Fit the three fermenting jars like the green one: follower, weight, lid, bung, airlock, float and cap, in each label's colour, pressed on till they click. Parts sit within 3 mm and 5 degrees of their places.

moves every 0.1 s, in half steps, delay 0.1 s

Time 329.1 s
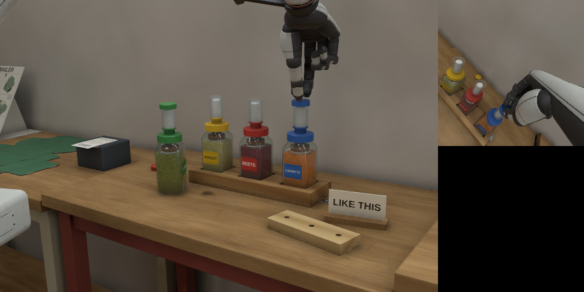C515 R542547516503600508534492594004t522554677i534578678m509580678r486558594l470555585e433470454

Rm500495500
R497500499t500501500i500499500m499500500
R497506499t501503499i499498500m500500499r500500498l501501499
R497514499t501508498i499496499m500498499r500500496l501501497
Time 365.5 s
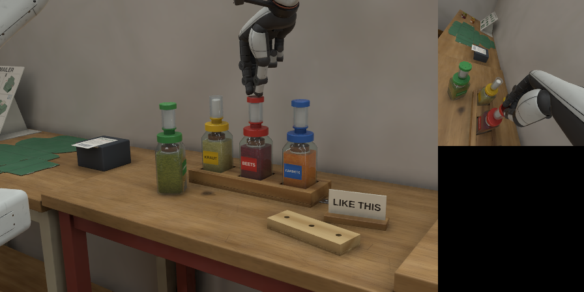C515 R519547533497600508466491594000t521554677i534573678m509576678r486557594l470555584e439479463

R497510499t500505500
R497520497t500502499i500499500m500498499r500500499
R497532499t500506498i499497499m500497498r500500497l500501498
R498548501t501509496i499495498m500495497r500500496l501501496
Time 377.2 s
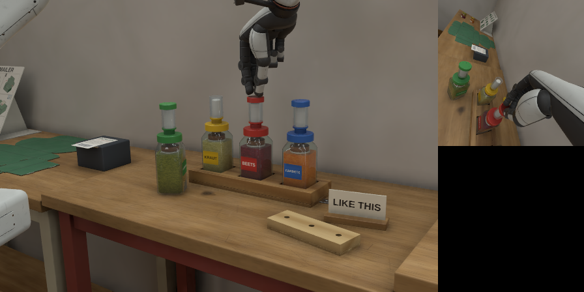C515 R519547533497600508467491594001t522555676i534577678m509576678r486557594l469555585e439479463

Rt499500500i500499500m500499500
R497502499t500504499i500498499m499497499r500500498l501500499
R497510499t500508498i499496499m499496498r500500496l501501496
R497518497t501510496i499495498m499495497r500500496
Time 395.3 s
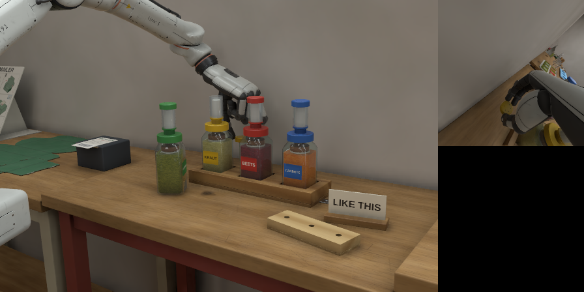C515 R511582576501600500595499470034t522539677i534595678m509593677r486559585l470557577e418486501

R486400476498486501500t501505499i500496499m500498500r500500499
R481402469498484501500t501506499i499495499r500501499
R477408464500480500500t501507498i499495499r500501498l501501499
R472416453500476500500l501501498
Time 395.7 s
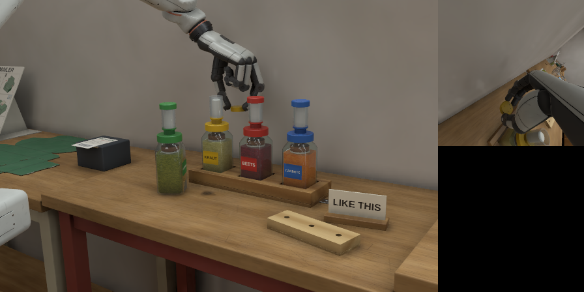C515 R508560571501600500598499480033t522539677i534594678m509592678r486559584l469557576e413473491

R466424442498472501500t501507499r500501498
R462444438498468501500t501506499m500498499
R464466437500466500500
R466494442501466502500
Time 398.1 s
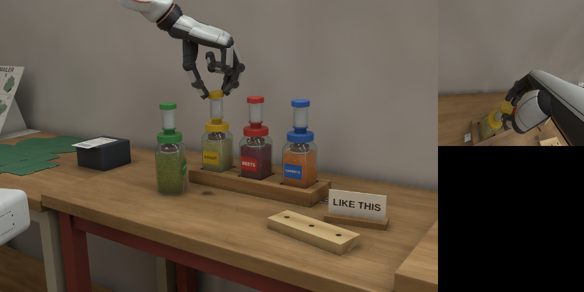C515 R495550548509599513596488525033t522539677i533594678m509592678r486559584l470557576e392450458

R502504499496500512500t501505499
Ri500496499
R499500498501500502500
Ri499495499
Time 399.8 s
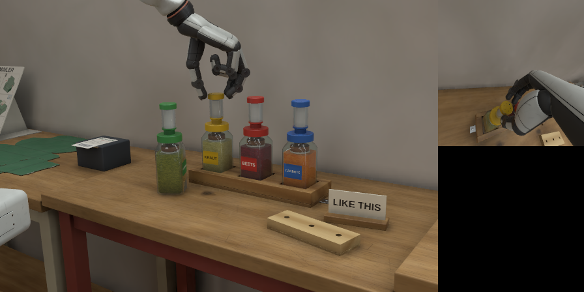C515 R495551549499599510597499525043t522534677i534600678m509598677r486556589l470555580e395452460

R496484500496500495500t499501500i500498500r500501505l500501504
R493480503492500490500t499507500i500493500m500495501
R490480506488502486500t500513500i500487500m500489501
R490486506488502487500t500512500i500487500m500488500
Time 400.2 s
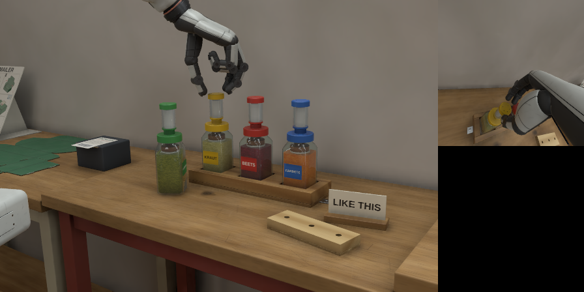C515 R495548549504600506597495525037t521538677i533595679m509596678r486557594l470555585e394451460

R494494502495500493500t500502499i500497499m500498499
Rt501505499i500496499m500497499r499500498l500500498
Rt500503500m500496500r499500500l501500500
Rt500502500i500496500m500496500
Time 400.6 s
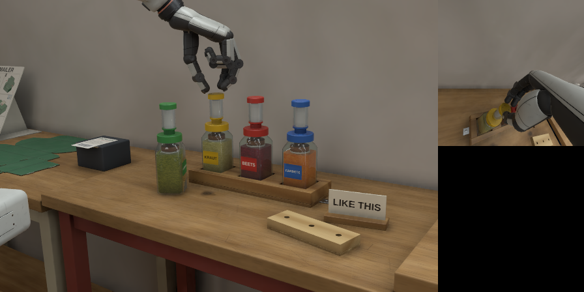C515 R494547549509600502596491525020t521546676i534586678m509588678r486557593l470555584e393451461

Rt500503500i500496500m500495500r500500501l500500501
Rt500504500i500496500m500495500
Rt500503500i500496500
Rt500503500i500496500m500495500
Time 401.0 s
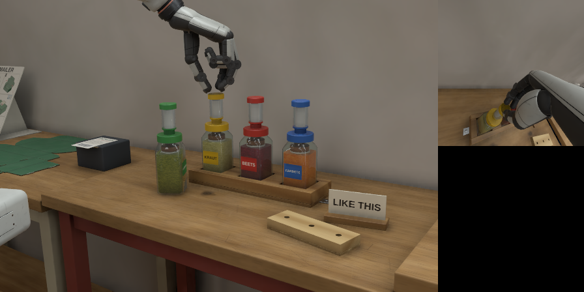C515 R494547549508600502596491525009t522551676i534581678m509581678r486557594l469555585e393451461

Rt500504500i500496500m500495500
Ri500495500m500495500
Rt500504500i500495500m500495500
Rt500504500
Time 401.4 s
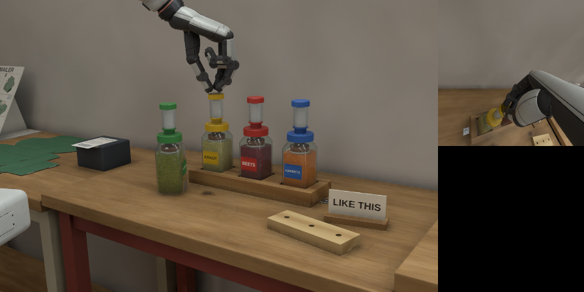C515 R494547549508600502596491525000t522555676i534576678m509576678r486557594l469555585e393451461

hold
R499502498
R499510498t500503499i500498499m500498499r500500499l501500499
R497520499t500506498i499496499m500496498r500500496l501501496
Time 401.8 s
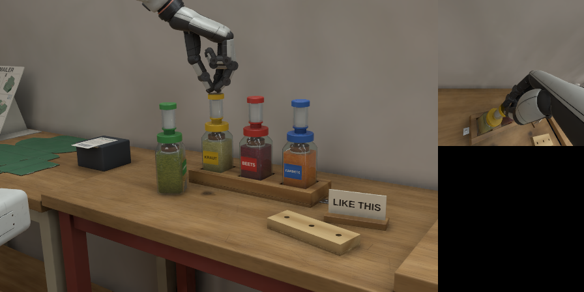C515 R494547549508600502596491525000t522557677i534574678m509573678r486557594l469555585e393451461

R497528499t500509496i499494498m500495497
R499542498t501509497r500500496l501501496
R500554496r500500496l501501496
R500560496r500500496
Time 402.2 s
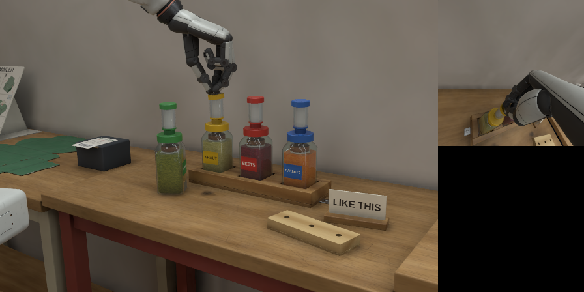C515 R494548550509600504596490526000t522559675i534572678m509572677r486557589l470556580e393451461

Rr500501496l500501497
Rm499496499r500501496l500501497
hold
Rr500501496l500501497
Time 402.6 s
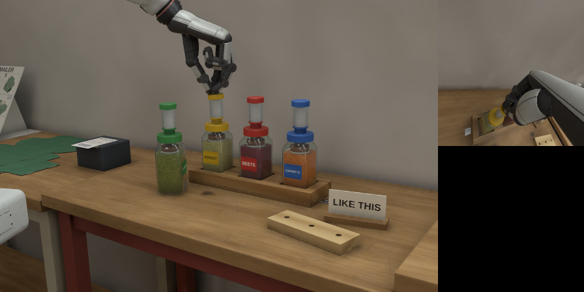C515 R493548550509599504596490526000t522560675i534572678m509572676r486558584l470558576e393451461

R505550496
R505534496r500501497l500501497
R505520496r499502498
R505506496t501507498
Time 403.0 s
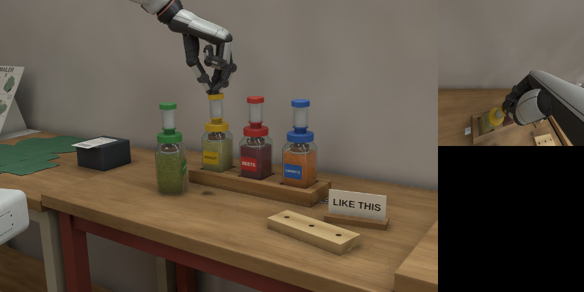C515 R494548550508600504596491526000t522560675i534572678m509572677r486559581l469559573e393451461

R503496497r499502499
R501486497
R499482498t500505498i499499499m500499499r500501501l500500501
R500484500t500495500i501507500m500508500r500498506l501498505
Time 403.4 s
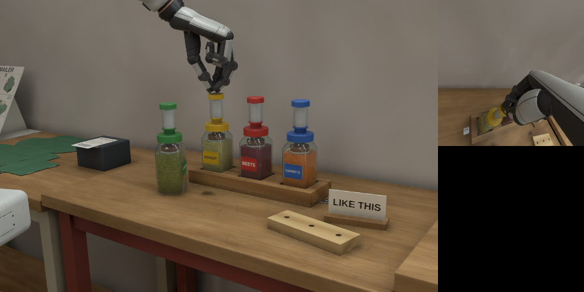C515 R494546549508600502596491525000t522559676i534572678m509571677r485560580l469559572e393451461

R499492498t500486501i501516501m500517501r500497511l501497510
Rt500483501i501516501m500518501r500498507l501498506
Ri499513501
Ri499506500r500500503l500500502
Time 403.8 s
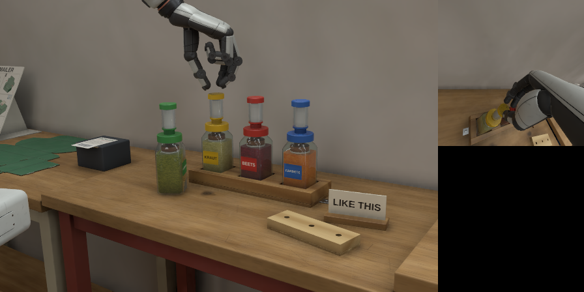C515 R494545549508600502596491525021t522545676i535587678m509588678r486558589l469556580e393451460

Rr500499504
Rt500503500i500497499m500499500r500499505l501499504
R499504498t500505500i500494500m500495500l501499503
R500510500i500495500
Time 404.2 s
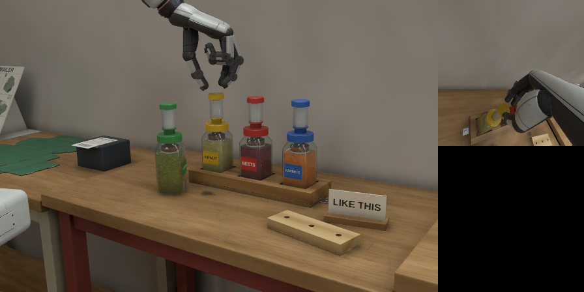C515 R494545549509600502596491525025t522543676i534589678m509590678r486557593l469556583e393451460

R499510498t500504500i500496500m500495500
Rt499503500i500495500m500495500
Rt499503500i500495500m500495500
Rt500503500i500495500m500495500
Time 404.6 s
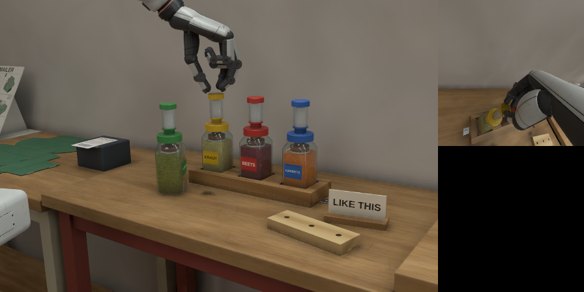C515 R494547549508600502596491525014t521549676i534583678m509584678r486557594l470555585e393451461

Rt500503500i500494500m500495500
Rt500503500i500495500m500495500
Rt500503500i500494500m500495500
Rt500504501m500495500
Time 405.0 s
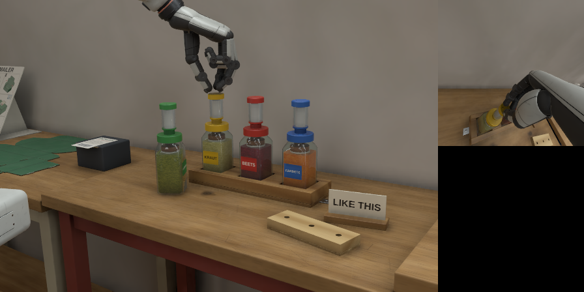C515 R494547549508600502596491525004t521552676i534577678m509577678r486557594l470555585e393451461

hold
Rt500504500
R498504501i499499499
R498512501t500506498i499497499m500497499r500500498l500500498
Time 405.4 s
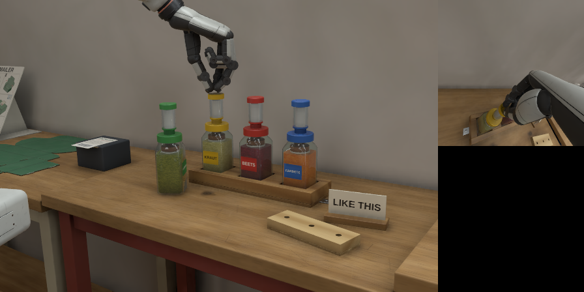C515 R494547549508600502596491525000t522556677i534573678m509573678r486557594l470555585e393451461

R499522498t501509497i499496498m500496498r500500496l501500496
R499534496t501510496i499495498m500495497r500500496l501501496
R499548496r500500496l502501496
R500564496i499496499r500500496l501501496
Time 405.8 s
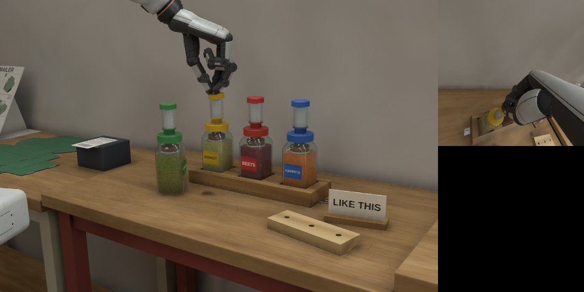C515 R494548550509600504596490526000t522559676i534572677m509571677r486557590l470556581e393451461

R503568497r500500496
R502568495r500501496l500501497
Rr500501496l500501497
R504568494
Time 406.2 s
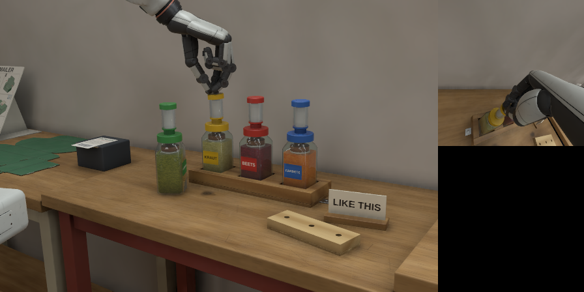C515 R493548550509599505596490526000t522559675i534572678m509571676r486557585l470557577e393451461

Rr500501496l500501497
R504554494
R507536495
R507520495r499502498l500501499
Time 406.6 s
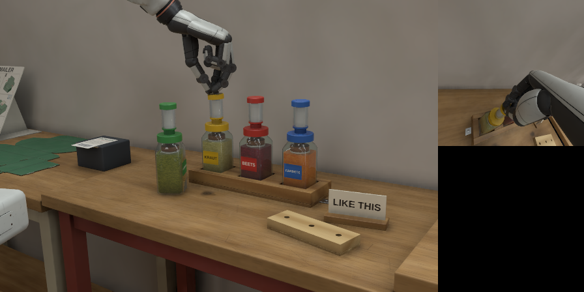C515 R493548550509600504596491526000t522560675i534572678m509571676r486558581l469558573e393451461

R505506496
R503494497
R501484497m499497499r500502499
R501482497t500505499i499500499m499500500r500501501l501499501
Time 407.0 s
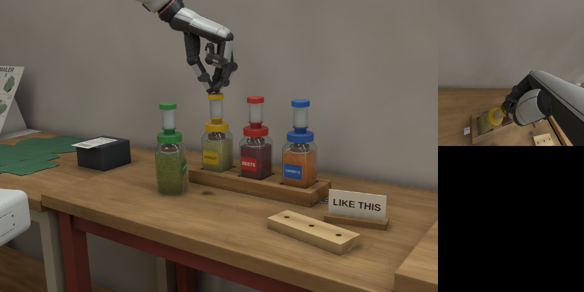C515 R494547549508600503596492525000t522559675i534572678m509571677r486560580l469559573e393452461

R499486498t500495500i501510501m500509501r500499502l501498505
R499492498t500485501i501517501m501518501r500498507l501497510
Rt500483501i501516501m501518501r500497512l501498507
Ri500511500l500499503
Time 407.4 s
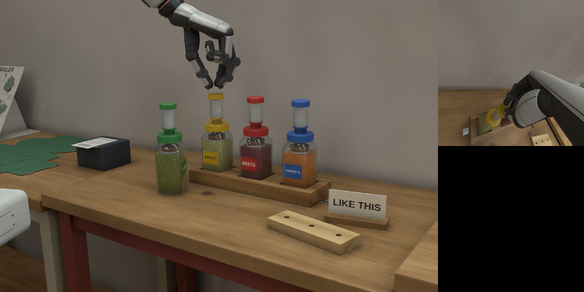C515 R494545549508600502596491525012t522551676i534584678m509584677r486558585l469556579e393451460

Rl500500502
Rr500500503l500500502
Rr500500501
R497486499t500494500i499505500m500505500l501500502
R492468497t500489500i499511500m500511500
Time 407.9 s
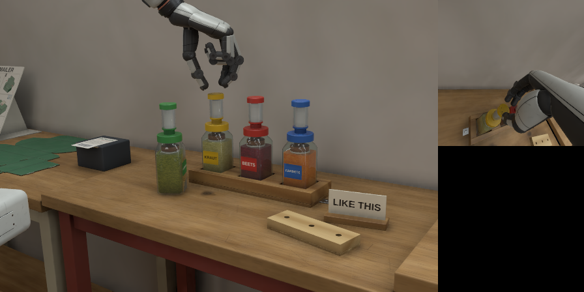C515 R494545549508600502596491525028t522542676i534591678m509591678r486557594l469556583e393451460

R471456492t500484500i500516500m500515500
R442456489t500483500i500517500m500516500
R417464486
R405474482t500494500l500499501
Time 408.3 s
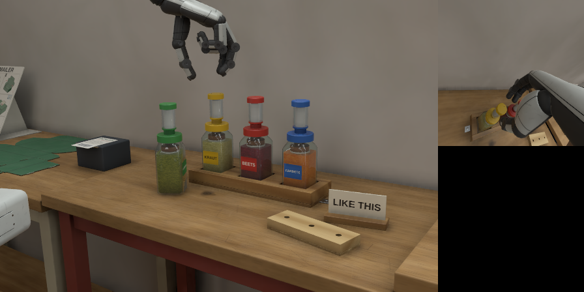C515 R488537548509600503596491525059t521527676i534607678m509606678r486557594l470556584e387449456

R403480483i500501500
R408482485
R423486486
R444488488
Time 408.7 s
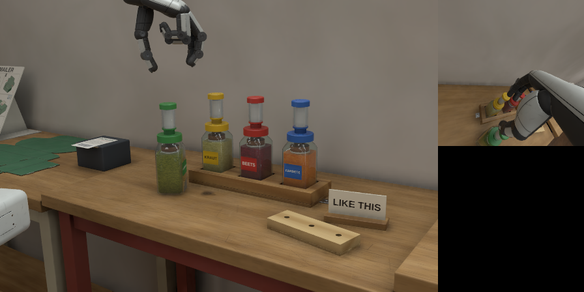C515 R467531545510599503596490525070t521521676i533612678m509612678r486557594l469555585e377447444

R465494493
hold
hold
hold
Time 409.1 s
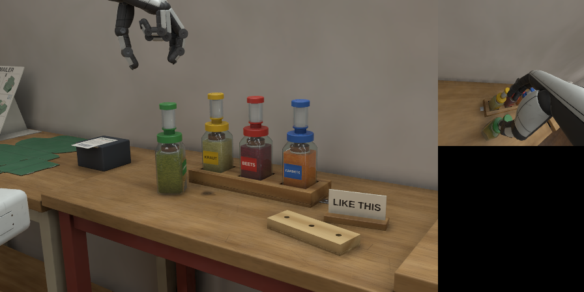C515 R459530544509600503596490525070t521521676i533612678m509612678r486557594l469555585e374447439

hold
hold
R504490500t500504500i500496500m500496500
R512482502t500510500i500490500m500490500
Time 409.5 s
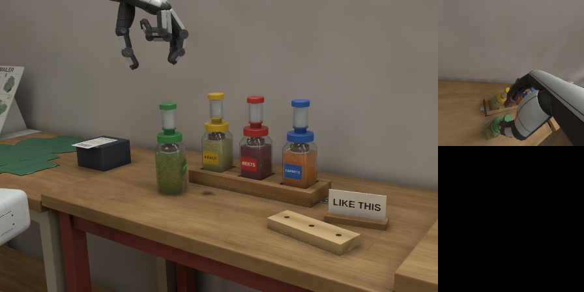C515 R459530544509600502596491525070t521521676i533612678m509612678r486557594l469555585e375447439

R531488503t500512500i500488500m500488500
R552502507t500511500i500487500m500488500
R574518511t500509500i500487500m500488500
R585530513t500509500i500487500m500488500
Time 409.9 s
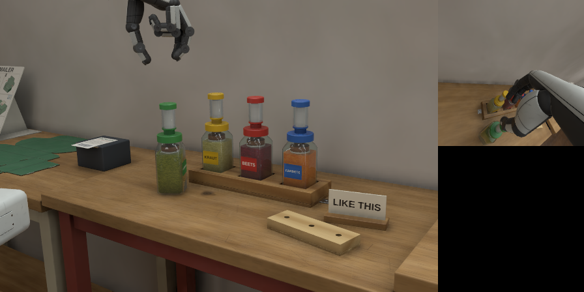C515 R466528545508600502596491525046t521532676i534600678m509600678r486557594l469555585e377447443

R587540512t500509500i500488500m500488500
R584546511t500510500i500494500m500494500
R573546510t500502500m500499499
R557542507t500502499i500497499m499497499r500500499l501501499
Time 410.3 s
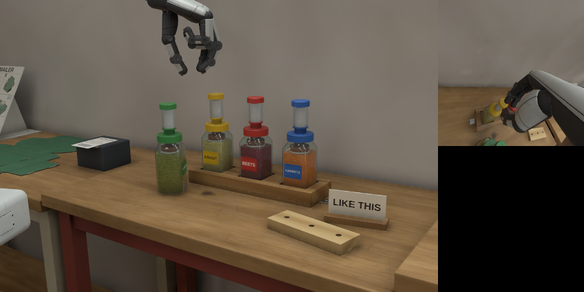C515 R485537548507600502596493526021t522543677i534585678m509586678r486557594l469555585e386449455

R536534505t500501500i500499500m500498500r500501500l501500500
R519524503t500504501
R507516501r500500501
R502514499t500501500i500499500m500499500
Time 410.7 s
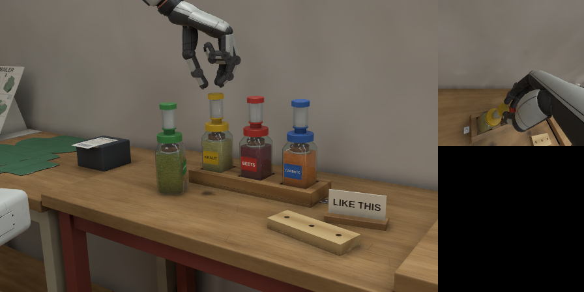C515 R494545549508600502596492526017t522545677i534584678m509584678r486557594l470555585e393451460

Rt500502500i500500499m499500500
hold
Ri500501500m500501500
Rt500504500i500498501m500497500
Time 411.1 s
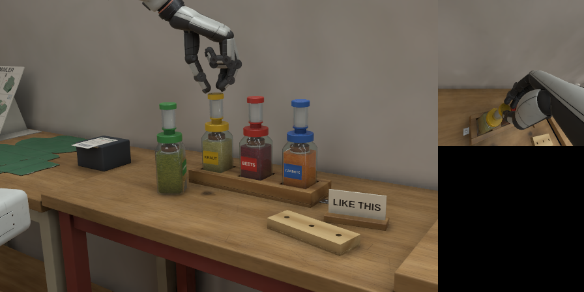C515 R494547550508600502596491525014t522548677i534584677m508584678r486557594l470555585e393451461

Rt499507499i500497500m500495500
Ri500495500m500495500
Rt500506500i500494500m500495500
Rm500495500
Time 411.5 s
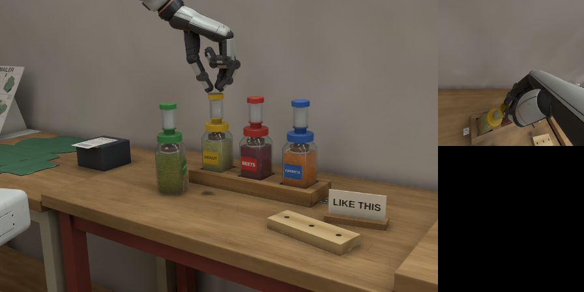C515 R494547550508600502596491525004t521555676i534580678m509579678r486557594l470555585e393451461

Rt500504500i500494500m500495500
R499500498t500502499i500498499m500499499r500500499
R499508498t500506498i499496499m500498499r500500498l500501498
R499516498t501509497i499495498m500496498r500500496l501500496
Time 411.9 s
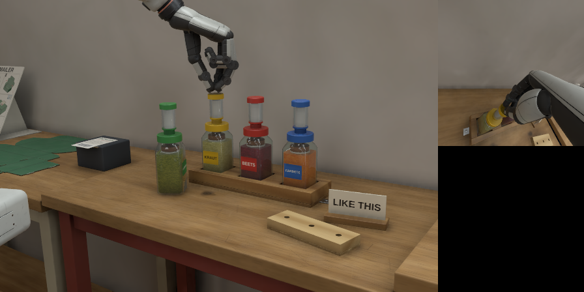C515 R494547550509600502596491525000t521558676i534575678m509575678r486557594l470555585e393451461

R499524498t501510497m500495498r500500496l501501496
R499536496i499495498r500500496l501501496
R499552496r500500496l501501496
R499564496r500500496
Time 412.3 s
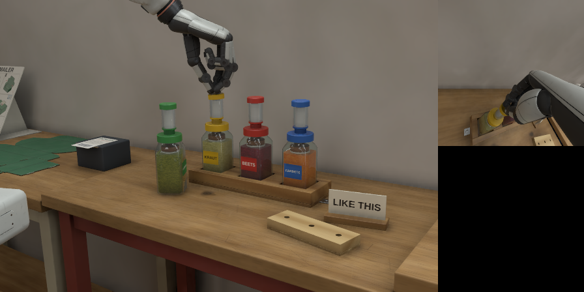C515 R494548550509600504596490526000t521562675i534574678m509574677r486557589l470556580e393451461

R500572496r500501496l500501497
R503576497r499501496l500500497
R503576497r499501496l500501497
Rr499501496l500501497
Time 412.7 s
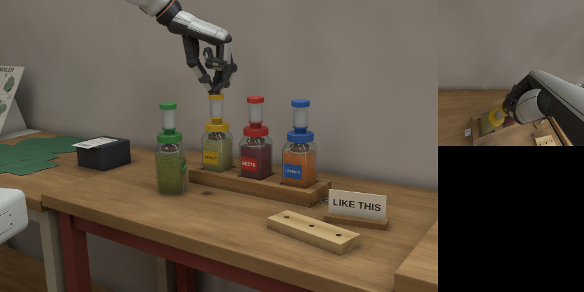C515 R494549550510599505596489526000t522564674i534575678m509574676r486558584l470557576e393451461

hold
Rr500502498l500501498
R503572492
R503554492
R504534494r499502499l500501499
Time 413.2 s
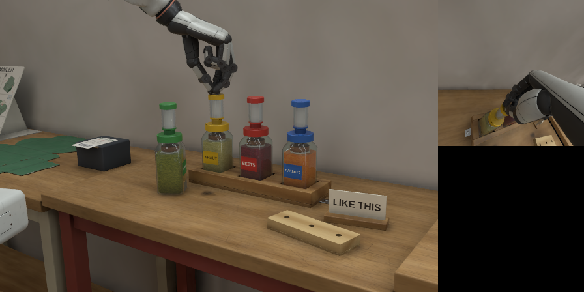C515 R494549550510599505596489526000t522564674i534575678m509574676r486559581l469559573e393451462

R505516496
R505500496
R503490497r500501499
R499478498t500506498i499495498
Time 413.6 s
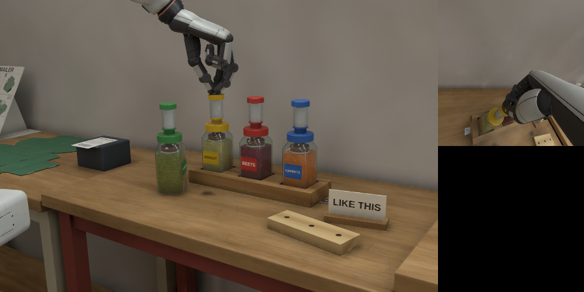C515 R494548550508600503596491525000t522562675i534575678m509574677r485561580l468560572e393452461

R492458497t500496500i500504500m500505500r500499502l501499502
R481446495t500478501i501517501m500519501r500499506l502497507
R453450491t500468502i501533502m500525501r500497512l502495509
R426462487t500469501i499522500m500527501r500498507l501497509
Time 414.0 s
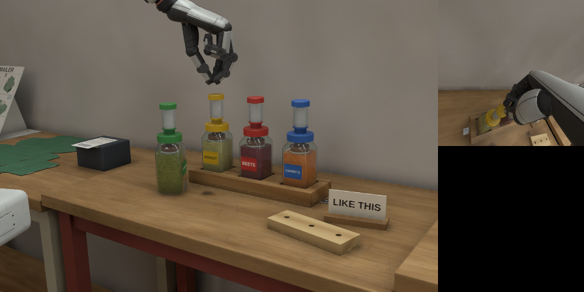C515 R493541549509600503596491525001t522557675i534579678m509580677r486560582l469558574e391450459

R409470483i499517499m500517500r500499503
R405476482r500500503
R410480485r500499504l500500502
R421482486r500500503
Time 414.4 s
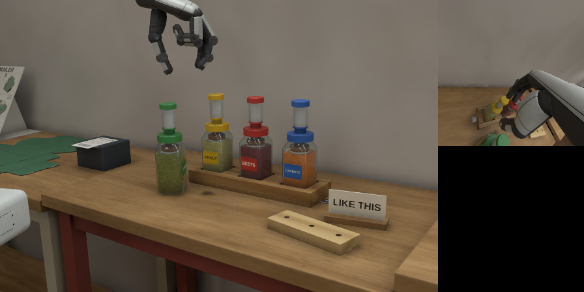C515 R474533546510599503596490525058t522527676i534606678m509606678r486558590l470555583e380448448

R437486489r500499502
R453490491
R474496495
hold
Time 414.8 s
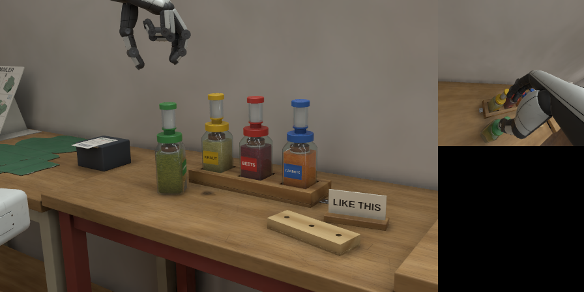C515 R460530544510599503596490525060t522526676i534607678m509607678r486557593l469555584e375447440

hold
hold
hold
hold
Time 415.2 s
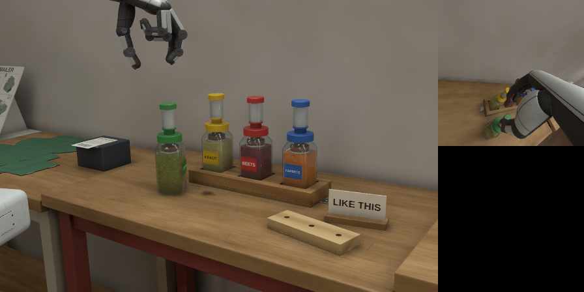C515 R459530544509600502596491525060t522526676i534607678m509607678r486557594l469555584e375447439

R500500500
hold
hold
hold
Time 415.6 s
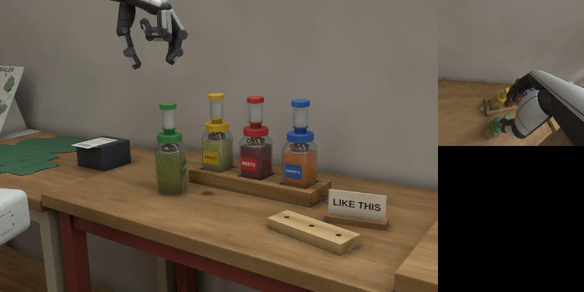C515 R459530544509600502596491525060t522526676i534607678m509607678r486557594l469555584e375447440

hold
hold
